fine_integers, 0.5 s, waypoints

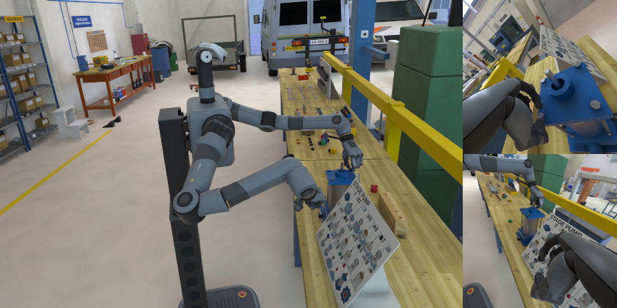R 330 -382 283, -17 38 -91, 91 42 1, 11, tips 17 28 107, 26 65 108, 6 44 75, -13 40 67. L 675 -41 225, 1 -6 -100, -15 99 -6, 8, tips 16 -28 107, 25 -62 108, 6 -44 73, -13 -41 65. Base. Camera -33 -1383 933, 11 92 -38, 99 -15 -7
32990,-38173,28307,-14849,-23328,-3298,1065,1709,2761,10735,2567,6549,10838,560,4401,7473,-1312,4036,6663,67528,-4100,22505,-2385,31285,-1004,811,1637,-2841,10733,2536,-6234,10845,560,-4371,7326,-1319,-4073,6488,0,0,0

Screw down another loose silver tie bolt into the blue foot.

33037,-38229,28263,-14847,-23322,-3300,1101,1770,2718,10731,2517,6516,10818,560,4410,7430,-1318,4035,6673,67755,-3903,22189,-8074,30116,-906,958,1733,-2759,10735,2493,-6373,10848,560,-4374,7478,-1317,-3977,6686,0,0,1
